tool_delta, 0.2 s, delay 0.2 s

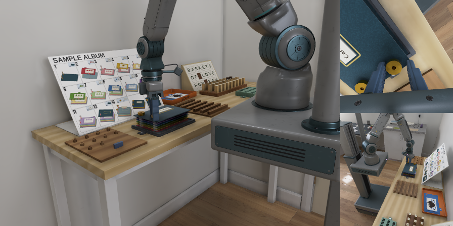R -63 273 881, 0 100 -1, 24 -1 -97, 35. Base. Camera 338, -1 29 96, 100 4 0

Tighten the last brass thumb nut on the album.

R500499498500501385500 B500500500
